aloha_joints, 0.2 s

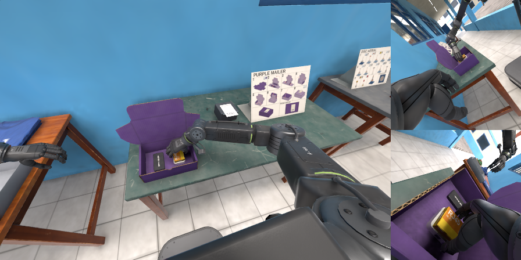R joints 61 37 -83 99 77 -46 -38, 489 -36 817, 21 0 -98, 0 100 0, 63, tips 12 2 105, 17 78 105, 3 77 105, -11 78 102, -23 78 91. L joints 93 67 -112 62 -29 79 78, 498 415 931, 3 -21 -98, -14 97 -21, 40, tips 12 -13 104, 18 -66 105, 4 -66 105, -10 -66 102, -23 -68 92. Torso joints 705. Base. Camera 130 -20 1374, 65 -19 -74, -27 -96 0
[1.623, 1.176, -1.953, 1.081, -0.509, 1.371, 1.368, 0.50, 0.012, -0.013, 0.104, 0.018, -0.066, 0.105, 0.004, -0.066, 0.105, -0.010, -0.066, 0.102, -0.023, -0.068, 0.092, 1.062, 0.651, -1.444, 1.722, 1.338, -0.797, -0.660, 0.78, 0.012, 0.002, 0.105, 0.017, 0.078, 0.105, 0.003, 0.077, 0.105, -0.011, 0.078, 0.102, -0.023, 0.078, 0.091, 0.705, 0.000, 0.000, 0.000]

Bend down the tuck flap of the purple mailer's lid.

[1.624, 1.176, -1.953, 1.081, -0.509, 1.371, 1.368, 0.50, 0.012, -0.013, 0.104, 0.018, -0.065, 0.105, 0.004, -0.066, 0.105, -0.010, -0.066, 0.102, -0.023, -0.068, 0.092, 1.062, 0.651, -1.444, 1.722, 1.338, -0.798, -0.660, 0.78, 0.012, 0.001, 0.105, 0.017, 0.077, 0.105, 0.003, 0.077, 0.105, -0.011, 0.077, 0.102, -0.023, 0.078, 0.090, 0.705, 0.000, 0.000, 0.000]
